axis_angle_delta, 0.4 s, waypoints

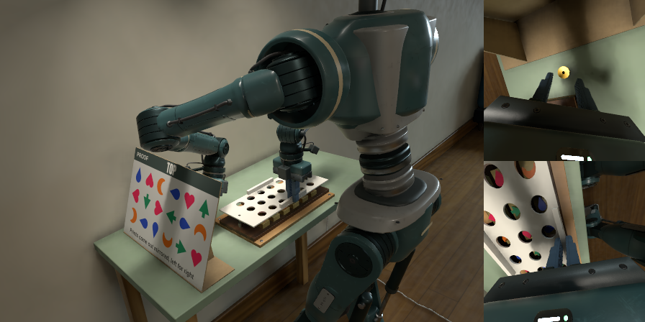R 248 2 72, 0 0 -100, -100 2 0, 8. L 393 220 54, -12 39 -91, 84 -45 -31, 43. Base. Camera -374 764 628, 68 -62 -40, -70 -71 -9

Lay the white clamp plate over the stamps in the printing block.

right position: 0.0 0.1 -1.5; rotation: 0.00 -1.00 0.03 0.3; gripper: 0.0
left position: 0.0 0.0 0.0
